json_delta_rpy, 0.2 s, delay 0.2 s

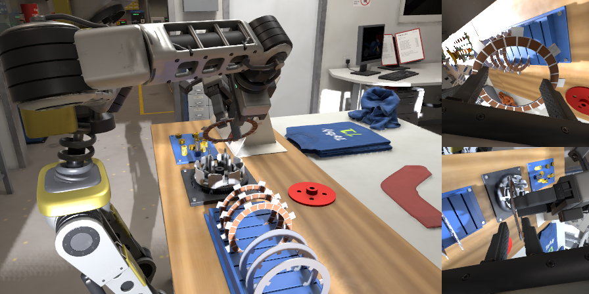R 283 -323 272, 12 69 -71, 13 70 70, 22. L 296 -258 219, -12 -68 -73, 64 50 -58, 81. Base. Camera -13 -915 468, 37 85 -37, 91 -41 -2

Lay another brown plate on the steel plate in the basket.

{"right": {"position": {"x": -4.4, "y": -31.8, "z": -13.1}, "rotation": {"roll": -6.6, "pitch": 1.3, "yaw": 0.4}}, "left": {"position": {"x": 5.6, "y": 23.0, "z": -15.8}, "rotation": {"roll": 6.8, "pitch": -0.4, "yaw": 3.5}, "grip": 0.75}}
